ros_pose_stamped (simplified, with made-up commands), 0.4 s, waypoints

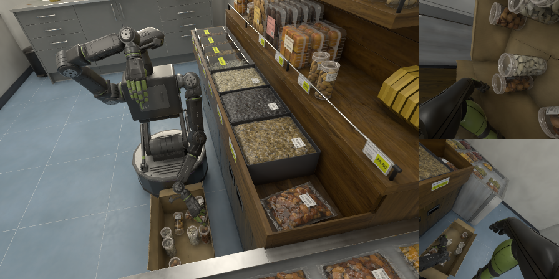R 360 13 918, 0 0 -100, 100 0 0, 96, tips 15 -12 123, 21 106 124, 4 106 125, -13 107 122, -28 104 102. L 503 166 171, 1 65 -76, -100 3 1, 96, tips 15 12 123, 24 -106 124, 7 -106 125, -10 -40 66, -22 -39 60. Camera 1291 162 1419, -75 8 -66, 17 98 -8
right_pose: {position: {x: 0.3596, y: 0.0129, z: 0.9184}, orientation: {x: -0.707, y: -0.707, z: 0.000, w: 0.000}}
right_gripper: {position: 0.0960}
right_thumb: {thumb_x: 0.0149, thumb_y: -0.0120, thumb_z: 0.1231}
right_index: {index_x: 0.0211, index_y: 0.1056, index_z: 0.1242}
right_middle: {middle_x: 0.0039, middle_y: 0.1063, middle_z: 0.1253}
right_ring: {ring_x: -0.0126, ring_y: 0.1067, ring_z: 0.1216}
right_little: {little_x: -0.0282, little_y: 0.1044, little_z: 0.1022}
left_pose: {position: {x: 0.5033, y: 0.1663, z: 0.1705}, orientation: {x: -0.654, y: 0.672, z: 0.245, w: 0.247}}
left_gripper: {position: 0.0960}
left_thumb: {thumb_x: 0.0147, thumb_y: 0.0118, thumb_z: 0.1231}
left_index: {index_x: 0.0236, index_y: -0.1060, index_z: 0.1242}
left_middle: {middle_x: 0.0072, middle_y: -0.1063, middle_z: 0.1254}
left_ring: {ring_x: -0.0101, ring_y: -0.0402, ring_z: 0.0662}
left_little: {little_x: -0.0215, little_y: -0.0387, little_z: 0.0597}

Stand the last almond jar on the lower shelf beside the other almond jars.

right_pose: {position: {x: 0.3596, y: 0.0128, z: 0.9185}, orientation: {x: -0.707, y: -0.707, z: 0.000, w: 0.000}}
left_pose: {position: {x: 0.5027, y: 0.1764, z: 0.1703}, orientation: {x: -0.654, y: 0.671, z: 0.246, w: 0.247}}
left_thumb: {thumb_x: 0.0148, thumb_y: 0.0113, thumb_z: 0.1233}
left_index: {index_x: 0.0235, index_y: -0.1063, index_z: 0.1243}
left_middle: {middle_x: 0.0064, middle_y: -0.1057, middle_z: 0.1254}
left_ring: {ring_x: -0.0102, ring_y: -0.0402, ring_z: 0.0660}
left_little: {little_x: -0.0210, little_y: -0.0388, little_z: 0.0591}
